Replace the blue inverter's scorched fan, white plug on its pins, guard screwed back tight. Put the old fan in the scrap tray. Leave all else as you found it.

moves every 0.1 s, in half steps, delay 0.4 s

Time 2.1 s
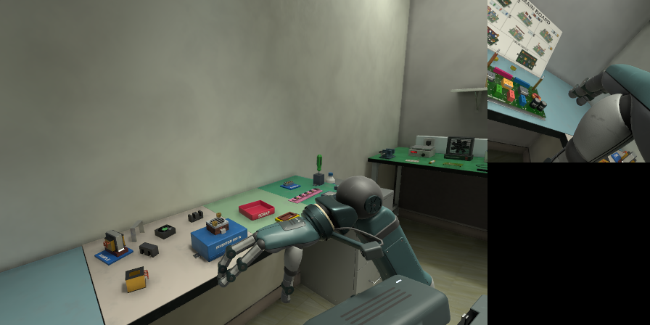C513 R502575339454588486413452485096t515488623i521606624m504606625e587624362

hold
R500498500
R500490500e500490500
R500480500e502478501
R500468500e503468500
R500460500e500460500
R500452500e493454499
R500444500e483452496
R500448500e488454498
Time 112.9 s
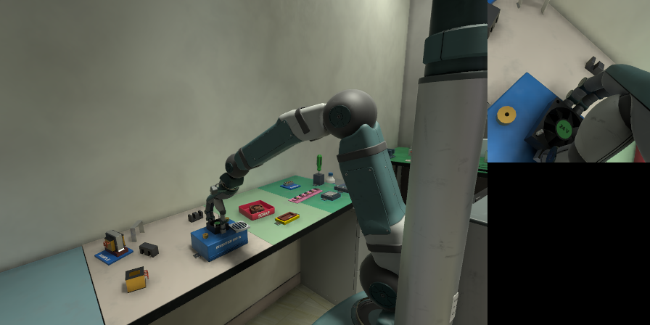C513 R472598444499599489436508577051t514512625i523578625m506578625e552508375

R501522498
R503522500
hold
hold
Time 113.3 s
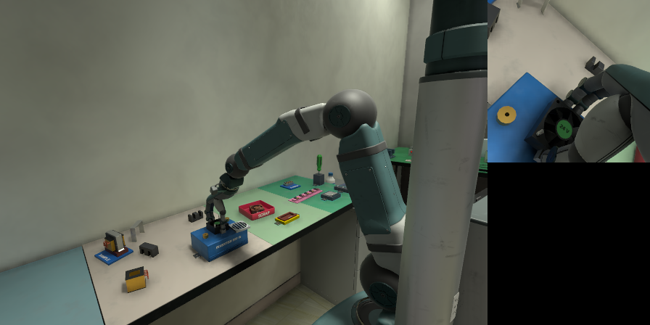C513 R472598444499599489436508577051t514512625i523578625m506578625e552508375

R503512500
R503506500
R503504500502500501500
hold
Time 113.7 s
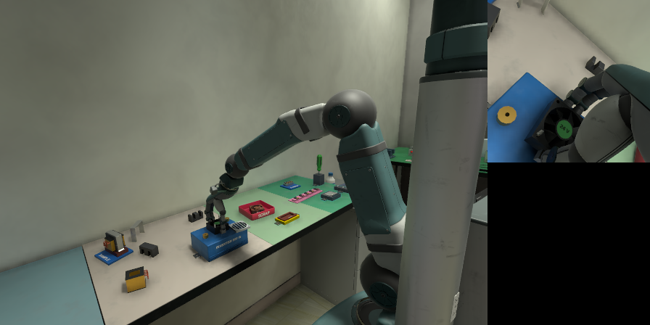C513 R472598444499599489436508577051t514512625i523578625m506578625e552508375

hold
R501506498
R503510500
R503514500
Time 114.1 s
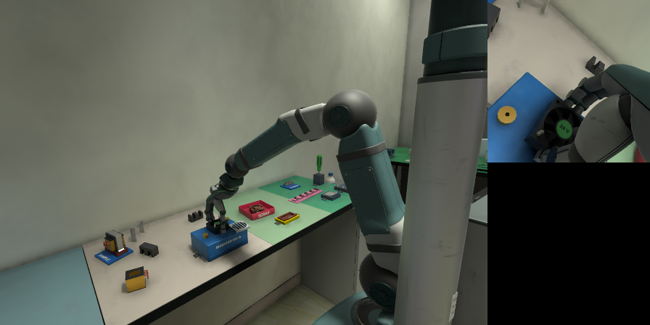C513 R472598444498599489436508577051t514512625i523578625m506578625e553508375

R503518500
R503522500
R503524500
R503526500
R503528500
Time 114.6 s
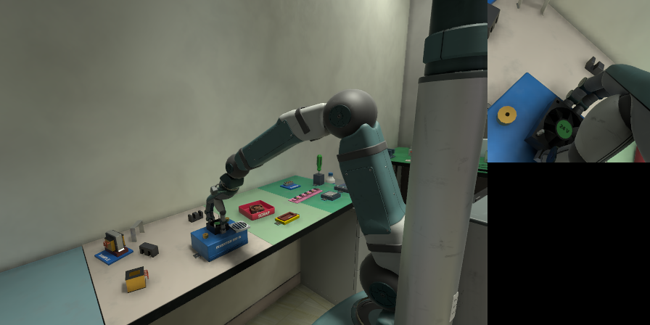C513 R472598444498599489436507577051t514512625i523578625m506578625e552508375

hold
R503528500
hold
hold
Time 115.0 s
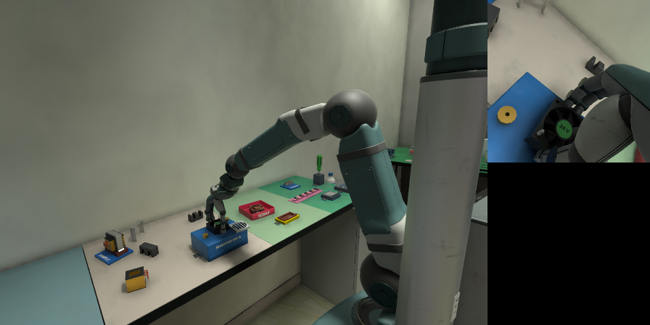C513 R472598445498599489436508577051t514512625i523578625m506578625e552508375

R503520500
R503512500
R503506500
R501504498
R501502498
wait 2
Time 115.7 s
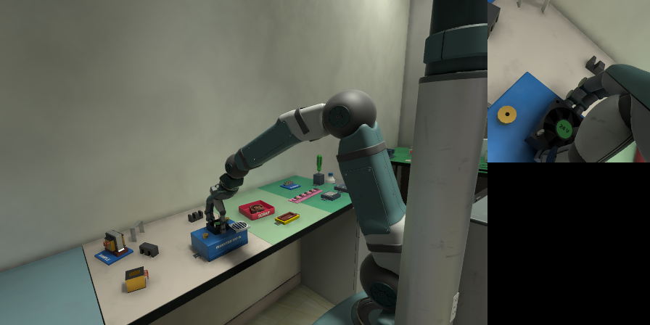C513 R472598445499599489436508577051t514512625i523578625m506578624e552508375

Rt502522497i500490499m500491498
Rt500499500i500499500m500499500
Rt500498500i500502500m500502500
Rt500496500i500504500m500504500
R503504500t500489499i500510500m500510500
Rt501490499i500512500m500512500
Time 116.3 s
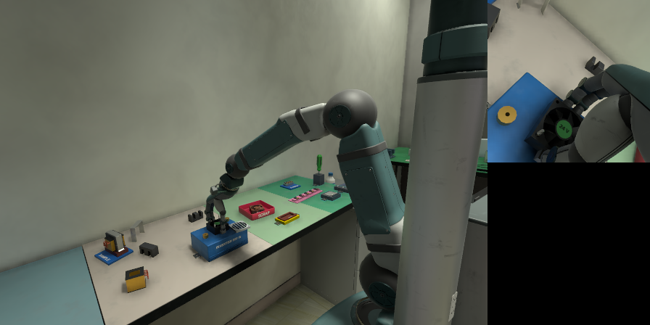C513 R472598444498599489436507577052t514512625i524579625m506579625e553508375

Ri500506500m500506500
Ri500499500m501500500
R500498500t500502500i500497500m500497500
R499494502t500505500
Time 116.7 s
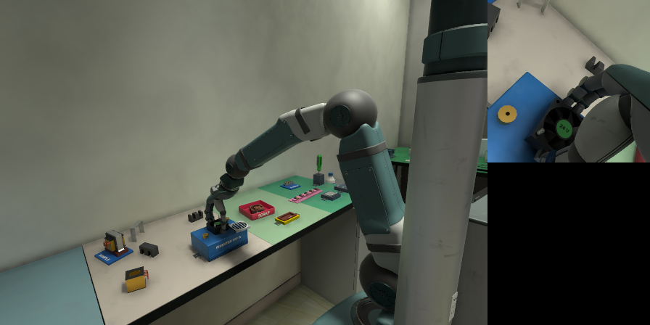C513 R472598444498599489436507577068t514505624i523588625m506588625e553508375

R499492502
R500488500
R501486498
R500480500
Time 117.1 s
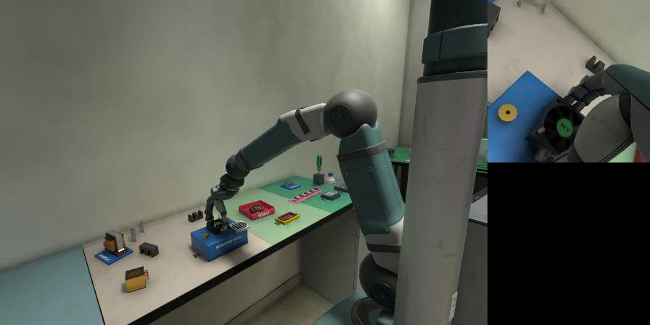C513 R472598444498599489436507577070t515503624i523588625m506588625e553508375

R500478500
R500474500
R506470499
R514466502502502501500
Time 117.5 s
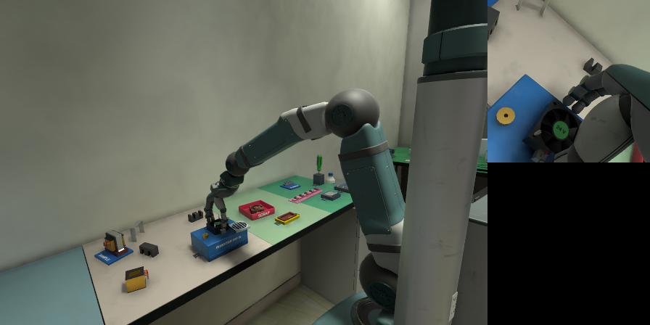C513 R472595444498599489436507577067t515506624i523588625m506588625e554508374

R532468503505506504500
R553474505505510507500
R565488507506512508500
R565502507508512506500
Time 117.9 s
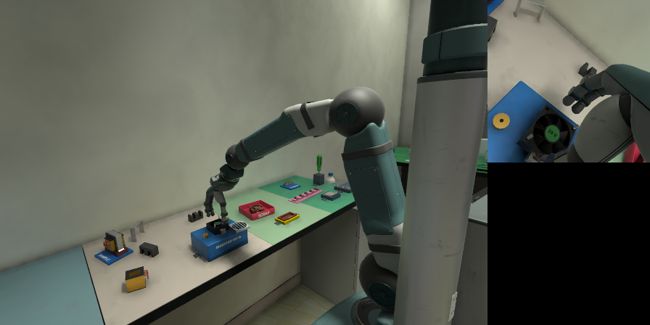C513 R473589445498599490437507577067t515506624i523588625m506588625e556507372

R555516506506510505500
R540526505505508504500
R527528505
R517526504502502501500
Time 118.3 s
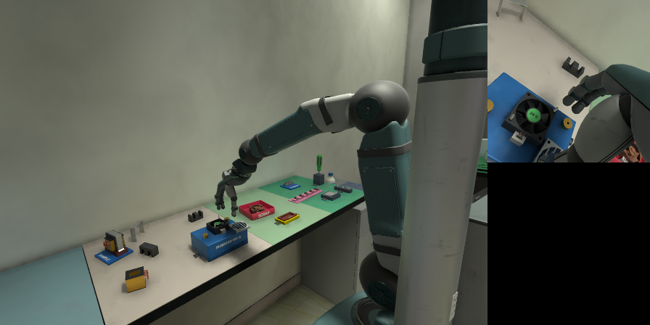C513 R484586446492600495443500582067t515506624i523588625m506588625e564505365

R510518503
hold
R502502501500500500500
hold
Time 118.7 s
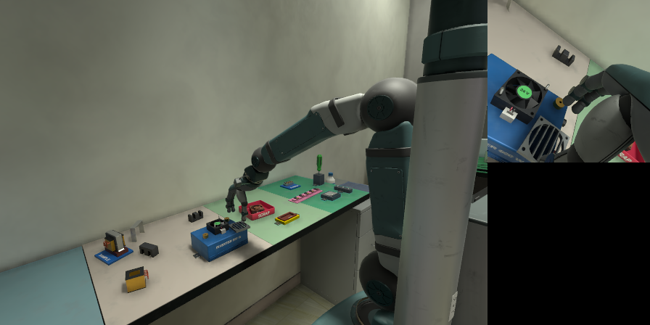C513 R490591446490599497446497584067t515506624i523588625m506588625e566505363

hold
Rt500500501i500501501m500499500
Rt500496501i498505501m499488498
Rt500490501i495512500m499470483
Rt500485499i494514498m500459460
Rt500486498i493512497m501469455
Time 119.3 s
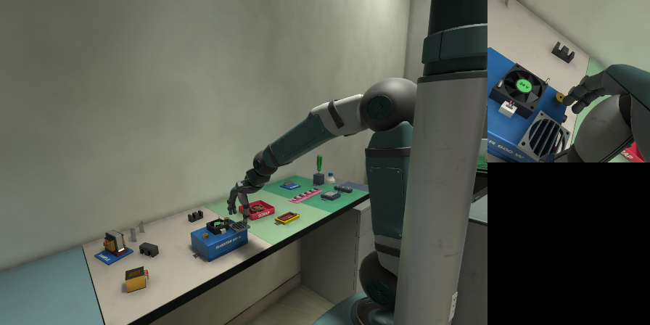C513 R491593447490599498446496584067t515506624i523588625m506588625e566505363

Ri496507498m501485471
hold
Rm500499494
hold
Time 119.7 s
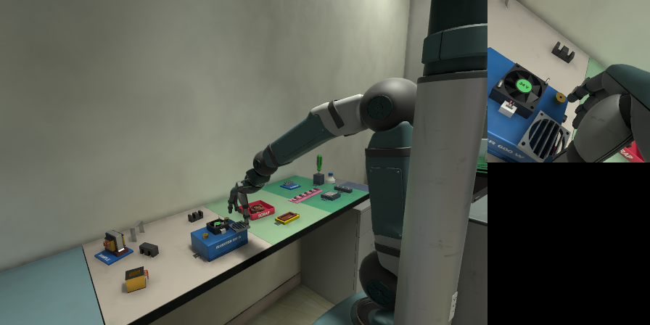C513 R491593447490599498446496584067t515492624i517602624m505547590e566505363

hold
hold
hold
hold
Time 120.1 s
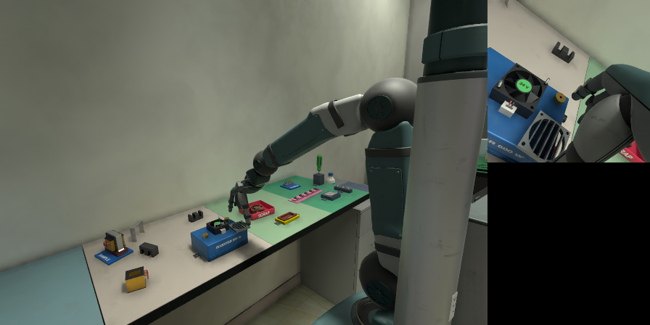C513 R491593447490599498446496584072t515488623i515606624m506543576e566505363

R500512500t500514502i500486502
R500526500t500517502i500482502
R501534498499502502500t500516501i500484501
R500532500t500505500i500499500
R500528500t500510500i500490500m500500499
R500522500t500503500i500499500m501500500
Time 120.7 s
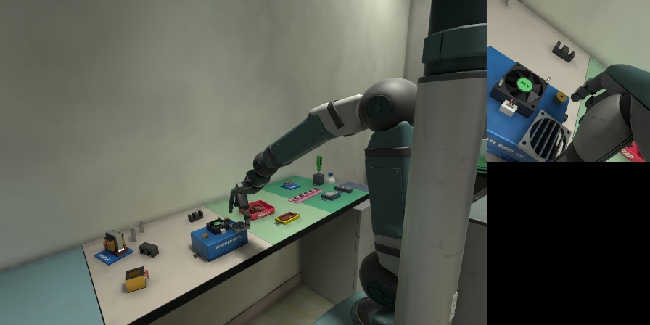C513 R491595447490599498446497584056t515498625i515594625m506543574e565505364

Rt501515500i501485500m500500498
R501504498t500499500i500502500m500500501
hold
Rm500500501
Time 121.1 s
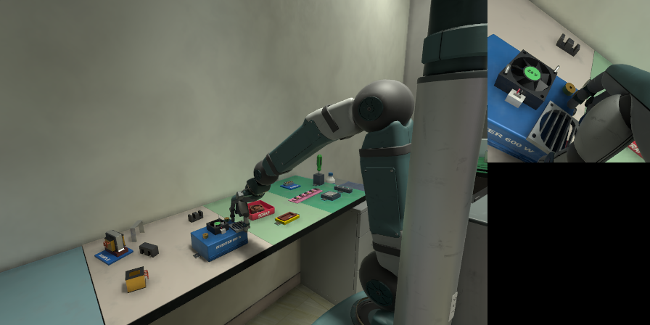C513 R491601447489599497447496585040t515509625i515584626m506543574e563505366

Ri499504500
Rt500503500i499496500
Ri500496500
hold
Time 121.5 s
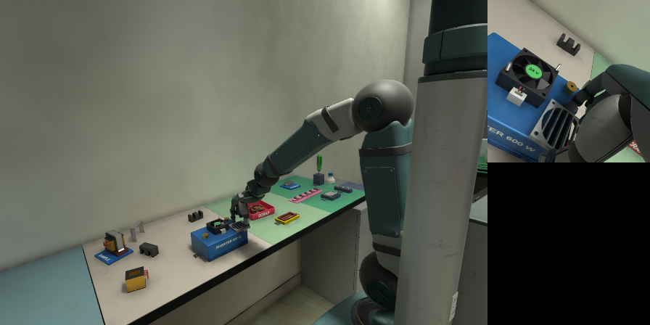C513 R491601446489599498447496585040t515509625i516584626m506543575e564505366

Rt500503500i500496500
Rt500503500i500496500
Ri500495500
Rt500503500
Rt500503500
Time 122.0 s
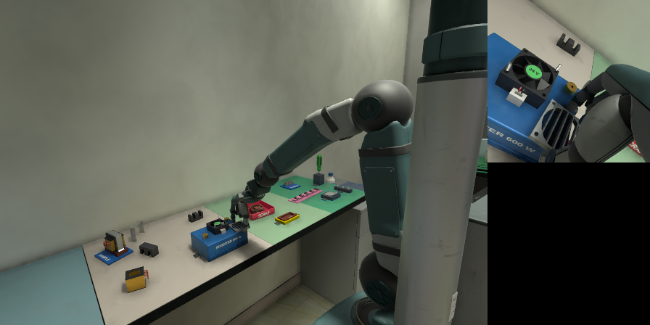C513 R491601446489599498447496585037t515511625i515584626m506543575e563505366

Rt500501500i500498500
Rt501504499i501494499m500500498
Rt501505499i501492499m500500497
Rt501506499m500500497
Rt500507500i500492500m500500497
Ri500492500m500500497
